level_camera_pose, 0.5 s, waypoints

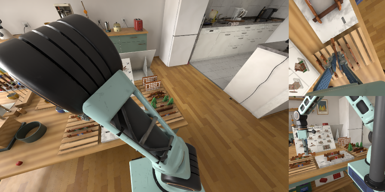R -342 500 307, -1 100 2, 1 2 -100, 7. Base. Camera 1388, 0 72 70, 100 0 0
R415625327499600502501502400007 B500500500

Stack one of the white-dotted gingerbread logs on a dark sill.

R444621329500600501446501416000
